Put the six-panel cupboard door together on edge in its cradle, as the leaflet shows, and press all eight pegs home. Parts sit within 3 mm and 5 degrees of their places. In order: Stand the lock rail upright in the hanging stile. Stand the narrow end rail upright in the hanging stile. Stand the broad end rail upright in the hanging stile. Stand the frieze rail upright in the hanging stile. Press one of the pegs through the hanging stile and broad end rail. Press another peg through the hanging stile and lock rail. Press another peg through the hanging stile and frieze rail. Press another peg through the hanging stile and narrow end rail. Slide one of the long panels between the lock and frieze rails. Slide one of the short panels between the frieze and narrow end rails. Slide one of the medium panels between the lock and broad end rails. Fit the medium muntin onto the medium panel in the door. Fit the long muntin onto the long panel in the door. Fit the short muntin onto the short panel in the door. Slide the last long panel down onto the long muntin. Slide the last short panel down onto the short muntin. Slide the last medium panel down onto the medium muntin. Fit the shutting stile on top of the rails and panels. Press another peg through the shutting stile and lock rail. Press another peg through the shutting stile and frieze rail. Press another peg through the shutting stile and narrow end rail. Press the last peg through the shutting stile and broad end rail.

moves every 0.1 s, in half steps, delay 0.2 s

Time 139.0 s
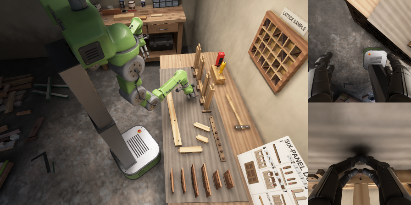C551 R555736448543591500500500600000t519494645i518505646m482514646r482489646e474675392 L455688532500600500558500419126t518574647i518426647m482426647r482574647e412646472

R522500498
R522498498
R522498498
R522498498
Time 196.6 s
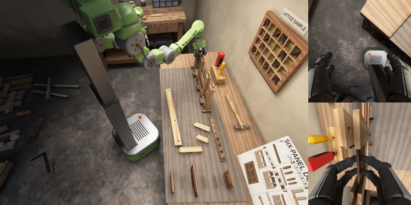C551 R574694513524597501403524500004t519489647i518509646m482509646r482489648e504647462 L455688577500600500558500418126t518574647i518426647m482426647r482574647e411647517

R502560499
R502534499
R501518497t500509496i500490496m500490496r500513494
Rt500504499i500497499m500497499r500505498
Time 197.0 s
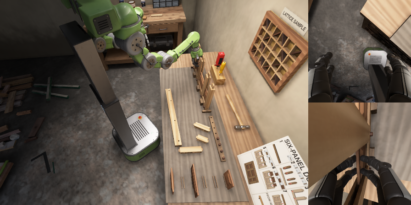C551 R574710513529596501404529500005t519488647i518509646m482509646r482489648e499655460 L455689577500600500558500418126t518574647i518426647m482426647r482574647e411647517

R500514496t500500499i500501500m500501500r500500499
Rt500499500i500502501m500502501r500499500
Rt500499500i500503501m500503501r500499500
Rt500498500i500502500m500502500r500498500
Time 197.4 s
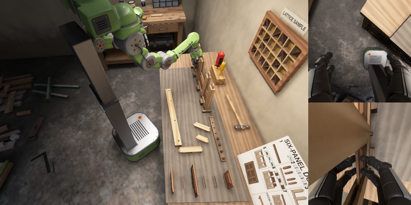C551 R574711513530595501405530500007t519487647i518510646m482510646r482487648e499655460 L454689577500600500558500418126t518574647i518426647m482426647r482574647e412647517

Rt500495500i500507500m500506500r500493500
Ri500507500m500507500r500494499
Rt500498500r500497499
Ri500502500m500502500r500500499
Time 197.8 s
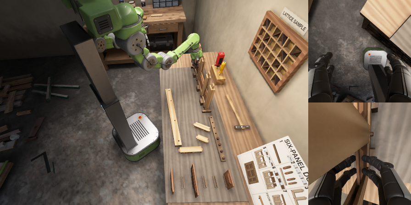C551 R574712513530595501405530500015t519483647i518514647m482514646r482483648e499656459 L455689577500600500558500418126t518574647i518426647m482426647r482574647e411647517

R500500500
hold
hold
hold
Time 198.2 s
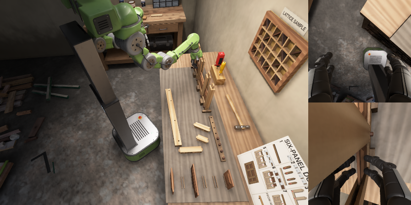C551 R574712513530595501405530500020t519482647i518518647m482518646r482482647e499656460 L455689577500600500558500418126t518574647i518426647m482426647r482574647e411647517

hold
hold
R498498497
hold
R499496498
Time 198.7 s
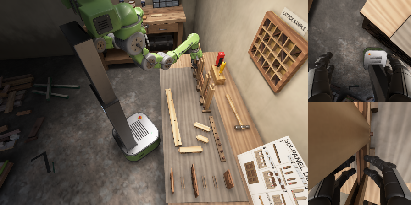C551 R574712513530595501405530500020t519482647i518518647m482518646r482482647e499656460 L455688577500600500558500418126t518574647i518426647m482426647r482574647e411647517

hold
hold
hold
R496488498
R493476497
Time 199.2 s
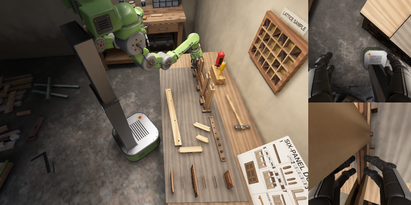C551 R574711513530595501405530500020t519482647i518518647m482518646r482482647e499656459 L455689577500600500558500418126t518574647i518426647m482426647r482574647e411647517

R480464498
R460454497
R435458487
R421468472t500498500i500502500m500502500r500498500
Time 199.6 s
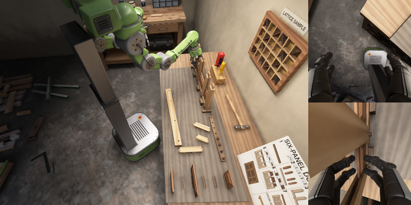C551 R571706513530595501405530500020t519482647i518518647m482518646r482482647e497656459 L455689577500600500558500418126t518574647i518426647m482426647r482574647e411647517

R432488444498498501500t500492500i500507500m500508500r500492500
R452506417497492502500t500489500i500511500m500511500r500489500
R472520395496486505500
R485526382496480505500
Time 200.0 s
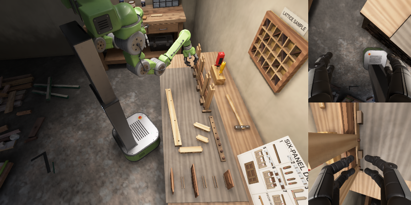C551 R557700504531595502405531498028t519477647i518522647m482522647r482478647e487661452 L455689577500600500558500418126t518574647i518426647m482426647r482574647e411647517

R490530379494474506500
R492530378493470507500
R493528379493470507500
R494526381494470506500
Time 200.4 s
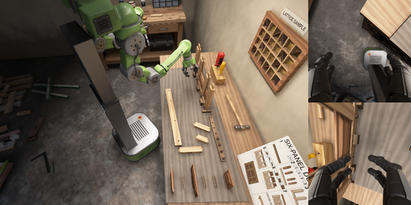C551 R553706479527596504406527481042t519471647i518529647m482528647r482471647e477667436 L455689577500600500558500418126t518574647i518426647m482426647r482574647e412647517

R496528380493470507500
R497528379493470507500
R500524380493468507500
R503524380491468508500
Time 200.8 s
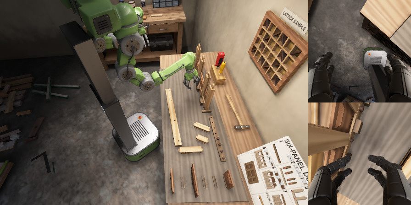C551 R552711456522597506411522461042t519471647i518529647m482529647r482471647e469669426 L455688577500600500558500418126t518574647i518426647m482426647r482574647e412647517

R504524379491466508500
R507522380492464510500
R508522381490464511500
R511520382490462511500
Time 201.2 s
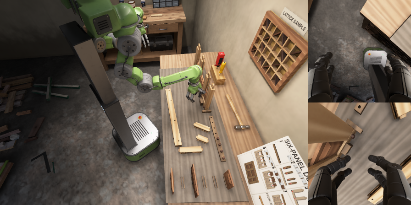C551 R553718427513599506424514436042t519471647i518529647m482529647r482471647e468669423 L455689577500600500558500418126t518574647i518426647m482426647r482574647e412647517

R515518382490464511500
R517516381492468510500
R519516387494476509500
R517514399496486505500
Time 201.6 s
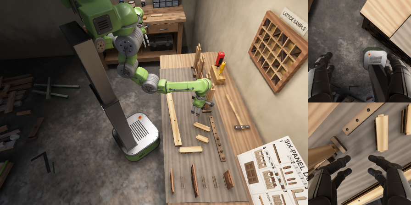C551 R556722401504600503444504417042t519471647i518529647m482529647r482471647e477666418 L455688577500600500558500418126t518574647i518426647m482426647r482574647e412647517

R513510423496492500500
R509506450
R504502476
hold
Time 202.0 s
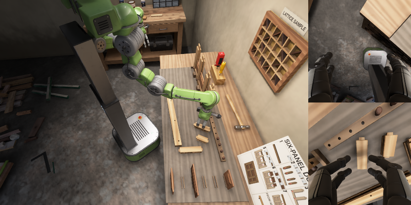C551 R559726381500600501453501412042t519471647i518529647m482529647r482471647e487663411 L455688577500600500558500418126t518574647i518426647m482426647r482574647e412647517

hold
hold
hold
hold
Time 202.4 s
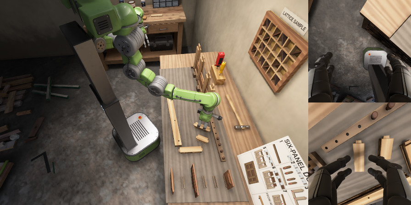C551 R560726379501600500453500412042t519471647i518529647m482529647r482471647e489663410 L455688577500600500558500418126t518574647i518426647m482426647r482574647e412647517

R498500501
hold
hold
R498498501
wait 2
R498514501
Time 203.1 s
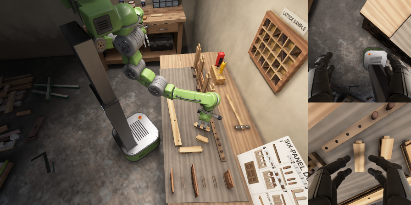C551 R560726379501600500453500412042t519471647i518529647m482529647r482471647e489663410 L455688577500600500558500418126t518574647i518426647m482426647r482574647e412647517

R498532501
R498544501
R498546501498500501500
R498538501
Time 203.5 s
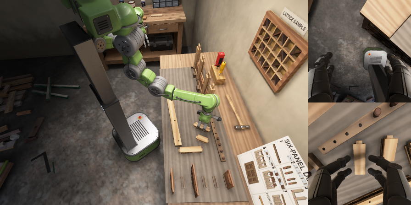C551 R560731380500600500453500412042t519471647i518529647m482529647r482471647e489664410 L455688577500600500558500418126t518574647i518426647m482426647r482574647e412647517

R497524499
R497510499
hold
hold
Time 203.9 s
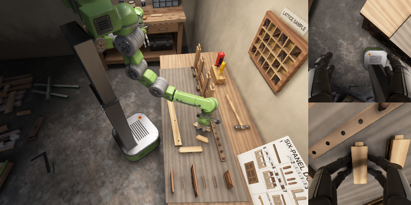C551 R560738380499600500453499412042t519471647i518529647m482529647r482471647e490665409 L455688577500600500558500418126t518574647i518426647m482426647r482574647e412647517

Rt500504500i500497500m500497500r500504500
Rt500510500i500491500m500492500r500509500
Rt500512500i500488500m500488500r500512500
Rt500508497i500489497m500489497r500512496
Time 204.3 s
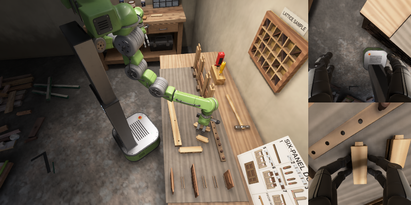C551 R560739380500600500452500412039t519473647i518528647m482527647r482473647e490665410 L455688577500600500558500418126t518574647i518426647m482426647r482574647e412647517

Rt500509496i500487495m500487495r500513495
Rt500506497i500491497m500491497r500507497
Rt500507498m500491498r500508498
Ri500490497m500490497r500509497
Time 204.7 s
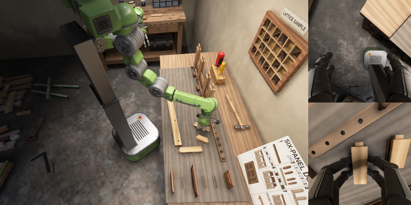C551 R560739380500600500453499412025t519480646i518521646m482520646r482481646e489665410 L455688577500600500558500418126t518574647i518426647m482426647r482574647e412647517

Rt500509497i500488496m500488496r500511497
Ri500487496m500487496r500512496
Rt500510496i500486495m500486495r500513495
Rt500511496i500484494m500484494r500514495
R498490501t500512496i500483494m500483494r500516495
R498480501t500513495i500482493m500482493r500517494
R498460504i500481493m500481493r500518494
R498440508t500514495i500479492m500479492r500519493
